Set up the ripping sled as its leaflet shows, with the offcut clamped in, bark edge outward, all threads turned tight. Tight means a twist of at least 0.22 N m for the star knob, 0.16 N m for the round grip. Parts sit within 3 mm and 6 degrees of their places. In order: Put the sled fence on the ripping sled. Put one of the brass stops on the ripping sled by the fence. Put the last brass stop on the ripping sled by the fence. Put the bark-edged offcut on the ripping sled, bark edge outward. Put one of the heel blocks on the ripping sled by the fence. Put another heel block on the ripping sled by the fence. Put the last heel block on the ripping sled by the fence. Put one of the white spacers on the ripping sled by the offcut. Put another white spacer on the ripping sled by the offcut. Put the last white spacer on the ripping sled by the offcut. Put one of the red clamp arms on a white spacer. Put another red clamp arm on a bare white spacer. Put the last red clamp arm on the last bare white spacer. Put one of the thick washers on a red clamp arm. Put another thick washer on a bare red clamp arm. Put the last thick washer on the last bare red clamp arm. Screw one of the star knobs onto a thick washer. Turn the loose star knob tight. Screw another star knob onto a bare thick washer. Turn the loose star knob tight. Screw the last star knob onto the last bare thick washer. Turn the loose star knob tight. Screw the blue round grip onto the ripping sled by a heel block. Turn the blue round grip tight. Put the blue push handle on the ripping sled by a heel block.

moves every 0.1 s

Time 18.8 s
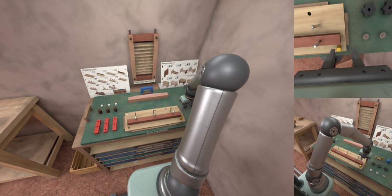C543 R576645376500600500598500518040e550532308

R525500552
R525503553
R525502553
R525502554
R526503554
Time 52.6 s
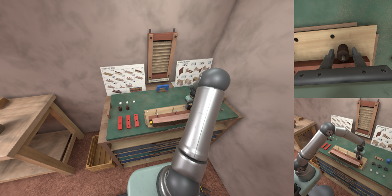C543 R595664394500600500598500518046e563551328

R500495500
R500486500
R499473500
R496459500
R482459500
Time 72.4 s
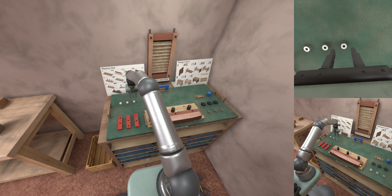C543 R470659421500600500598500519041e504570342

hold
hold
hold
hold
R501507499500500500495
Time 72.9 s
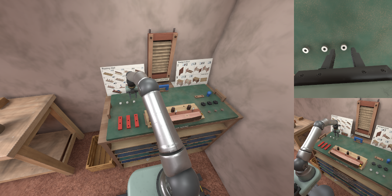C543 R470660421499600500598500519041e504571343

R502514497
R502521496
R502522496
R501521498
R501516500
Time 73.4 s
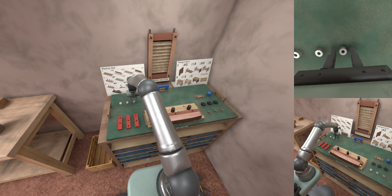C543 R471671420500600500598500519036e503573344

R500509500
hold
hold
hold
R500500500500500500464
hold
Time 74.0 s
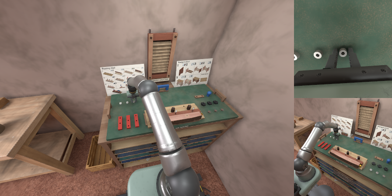C543 R471672420500600500598500519019e503574345

hold
hold
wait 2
R500495500
R500487500
R501473500
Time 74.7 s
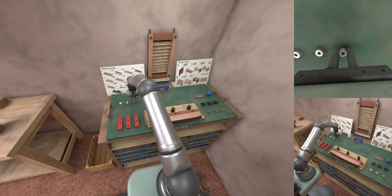C543 R471668419500600500598500519019e503573344

R501458500
R508450497
R521449493
R536459490
R549476486
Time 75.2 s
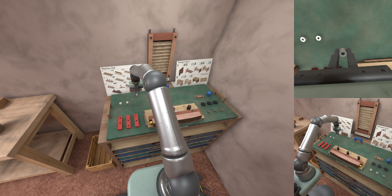C543 R482644416499600501598501519019e510558336

R557490483
R560497481
R560500482
R559500482
R560500482
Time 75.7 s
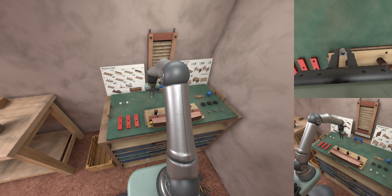C543 R515643406499600500598501519019e526544327

R560500482500501499500
R560500482
R559500482
R560500482
R560500482
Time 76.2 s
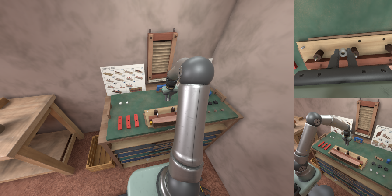C543 R549643396500600500598500518019e539538319

R560499482
R559500483
R559500483
R560500482
R558500482
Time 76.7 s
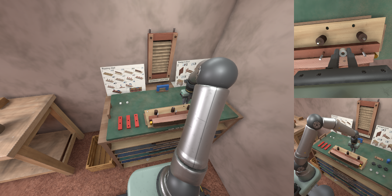C543 R582643386500600500598500518019e552537315

R553500484
R541504488
R524510493
R510511497
R503506499
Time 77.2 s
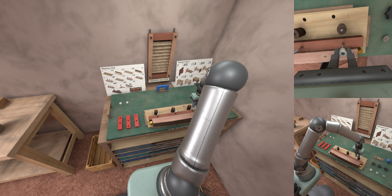C543 R597646381500600500598500518019e560539314

hold
hold
R500504500
R500508500
R500509501
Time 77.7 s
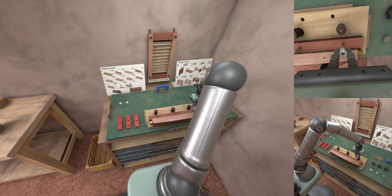C543 R597649381500600500598500518019e560539315

R500509500
R500514500
R500519500
R500521500
R500519500
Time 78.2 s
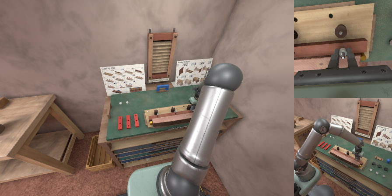C543 R597658381500600500598500518019e562543319

R500514500
R500509500
R500504500
hold
hold
R500501500500500500517
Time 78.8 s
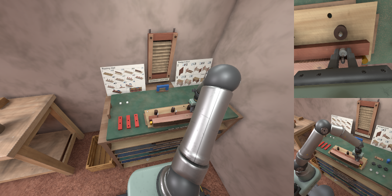C543 R597661381500600500598500518019e563544321

hold
R500501500
hold
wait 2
R500495500
R500487500
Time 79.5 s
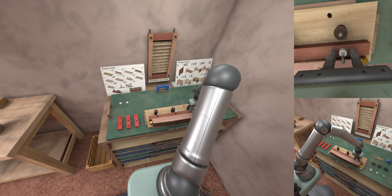C543 R597660381500600500598500518036e563544320

R497474501
R491461502
R477463506
R457478511
R444492515
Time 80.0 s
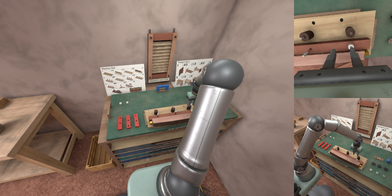C543 R587645384500600501598500518036e555537315

R440498515
R439500515
R438501516
R439501516
R440501515
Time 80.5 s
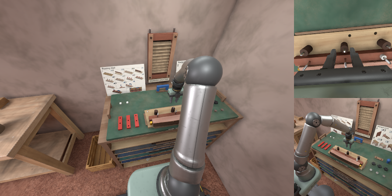C543 R553644393500600500598500518036e542537317

R440501516
R439501516
R439501515
R440501515
R440501516
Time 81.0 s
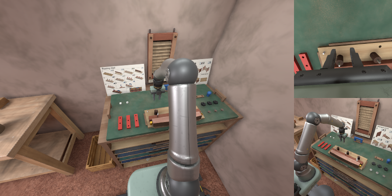C543 R519645401500600500598500518036e528541323

R440501516
R439501515
R439501515
R440501515
R440501515
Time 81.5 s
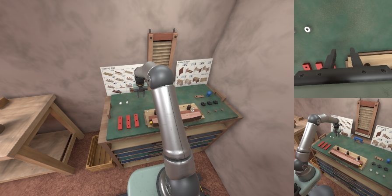C543 R486645410500600500598500518036e513551331

R439502516
R440504516
R447513513
R460527510
R475533507
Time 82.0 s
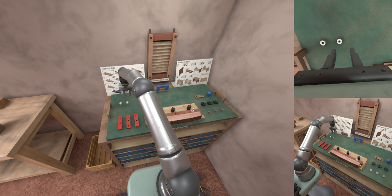C543 R456652417500600500598500518036e497571340

R489528504
R498516501
R500506500
hold
R500500500
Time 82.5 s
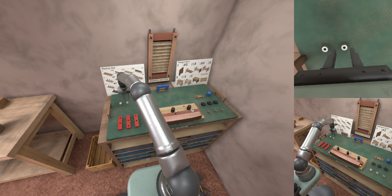C543 R453660418500600500598500518036e495576342

hold
R501504499
R502510498
R503516497
R503521496
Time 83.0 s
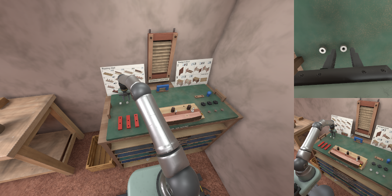C543 R454665417500600500598500518036e495576342

R502522497
R501520499
R500513500
R500505500
hold
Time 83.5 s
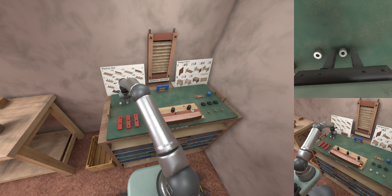C543 R455672417500600500598500518036e494579343

hold
hold
R500500500500500500464
hold
hold
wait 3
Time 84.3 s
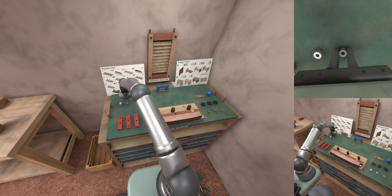C543 R455672417500600500598500518019e494579343

R500495500
R500487500
R500474500
R500460500
R507451497
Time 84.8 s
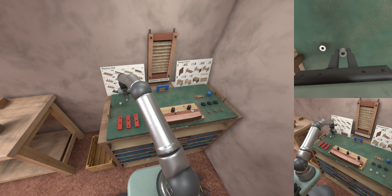C543 R455658416500600501598500518019e495574341

R518449493
R532458487499500500500
R545475482
R553489479
R556496478
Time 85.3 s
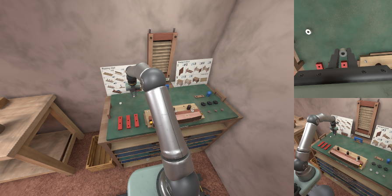C543 R477643408500600500598500518019e508553331

R557499478
R557500478
R556500477
R556500477
R557500478
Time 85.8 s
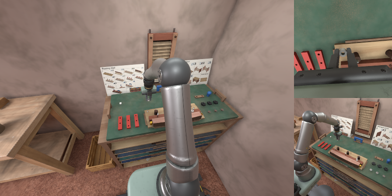C543 R508643395500600500598500518019e523539320

R557500478
R556500478
R556500478
R556500478
R556499478
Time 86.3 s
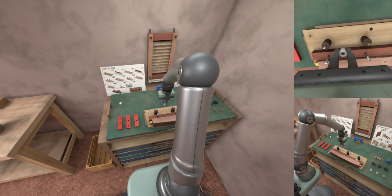C543 R540643383500600500598500518019e535532310

R554499479
R550500480
R538504485
R522511491
R510511497
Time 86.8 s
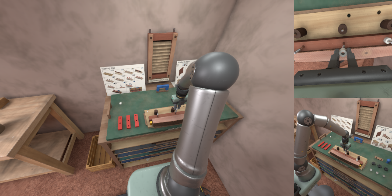C543 R560646375500600500598500518019e542530306

R503506499
hold
hold
hold
R500504500
R500508500
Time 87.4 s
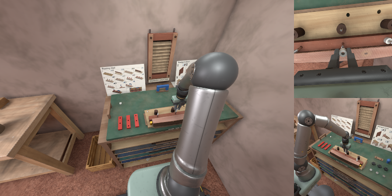C543 R560647375500600500598500518019e543531307

R500509500
R500509500
R500514500
R500519501
R500520501
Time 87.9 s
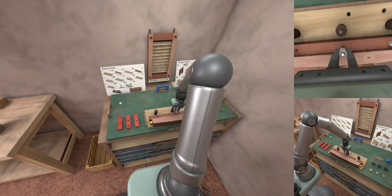C543 R560654375500600500598500518019e544533311

R500519500
R500514500
R500509500
R500504500
hold
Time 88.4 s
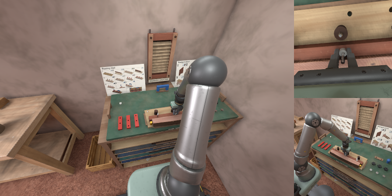C543 R560661375500600500598500518019e545536315

hold
R500501500500500500517
hold
hold
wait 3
R500495500
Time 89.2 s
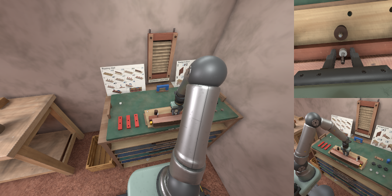C543 R560661375500600500598500518036e545536315

R500487500
R497475500
R493463502
R479463507
R460477514
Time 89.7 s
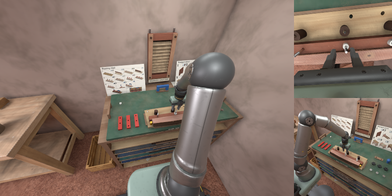C543 R556647376500600500598500518036e541531308

R447491518
R443498519
R442500518
R442501519
R443501519
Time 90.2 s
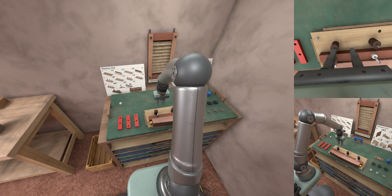C543 R525644386500600500598500518036e531533313

R442501519
R442501519
R443501519
R443501519
R442501519
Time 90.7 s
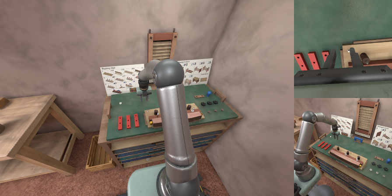C543 R493645397500600500598500518036e517541322

R442502519
R443502519
R442501520
R442501519
R443502519
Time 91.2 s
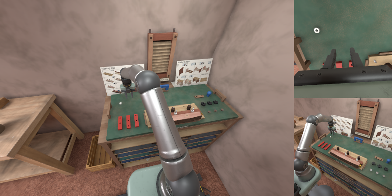C543 R461645407500600499598500518036e501557332

R443505519
R450514517
R462527513
R477531508
R490527504
